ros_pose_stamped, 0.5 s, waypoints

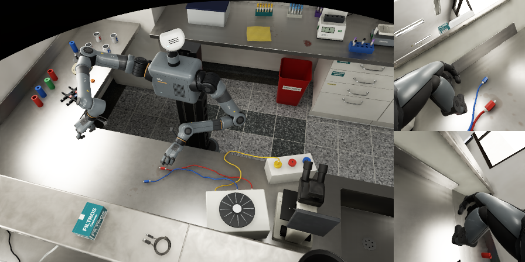R 555 -334 295, -10 -28 -95, 84 -54 7, 15, tips 17 24 108, 26 68 109, 6 44 75, -13 40 67. L 498 95 106, 41 -20 -89, -89 10 -44, 15, tips 17 -24 107, 26 -68 109, 6 -44 75, -13 -40 67. Base. Camera 1135 611 1520, -52 -25 -82, -34 94 -7
right_pose: {position: {x: 0.5545, y: -0.3339, z: 0.2945}, orientation: {x: 0.869, y: 0.471, z: -0.112, w: 0.100}}
right_gripper: {position: 0.0152}
right_thumb: {thumb_x: 0.0172, thumb_y: 0.0243, thumb_z: 0.1076}
right_index: {index_x: 0.0259, index_y: 0.0680, index_z: 0.1088}
right_middle: {middle_x: 0.0056, middle_y: 0.0440, middle_z: 0.0749}
right_ring: {ring_x: -0.0131, ring_y: 0.0401, ring_z: 0.0667}
left_pose: {position: {x: 0.4976, y: 0.0954, z: 0.1062}, orientation: {x: -0.634, y: 0.737, z: -0.217, w: 0.094}}
left_gripper: {position: 0.0154}
left_thumb: {thumb_x: 0.0174, thumb_y: -0.0241, thumb_z: 0.1071}
left_index: {index_x: 0.0259, index_y: -0.0682, index_z: 0.1087}
left_middle: {middle_x: 0.0056, middle_y: -0.0437, middle_z: 0.0752}
left_ring: {ring_x: -0.0131, ring_y: -0.0400, ring_z: 0.0669}
base: {forward: 0.0000, left: 0.0000, turn_left: 0.000}

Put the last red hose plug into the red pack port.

right_pose: {position: {x: 0.5546, y: -0.3339, z: 0.2944}, orientation: {x: 0.869, y: 0.471, z: -0.112, w: 0.099}}
right_gripper: {position: 0.0154}
right_thumb: {thumb_x: 0.0171, thumb_y: 0.0243, thumb_z: 0.1075}
right_index: {index_x: 0.0262, index_y: 0.0678, index_z: 0.1094}
right_middle: {middle_x: 0.0056, middle_y: 0.0439, middle_z: 0.0742}
right_ring: {ring_x: -0.0135, ring_y: 0.0403, ring_z: 0.0665}
left_pose: {position: {x: 0.4926, y: 0.0684, z: 0.0505}, orientation: {x: -0.762, y: 0.612, z: -0.172, w: -0.125}}
left_gripper: {position: 0.0147}
left_thumb: {thumb_x: 0.0173, thumb_y: -0.0233, thumb_z: 0.1075}
left_index: {index_x: 0.0259, index_y: -0.0676, index_z: 0.1088}
left_middle: {middle_x: 0.0056, middle_y: -0.0437, middle_z: 0.0754}
left_ring: {ring_x: -0.0131, ring_y: -0.0405, ring_z: 0.0669}
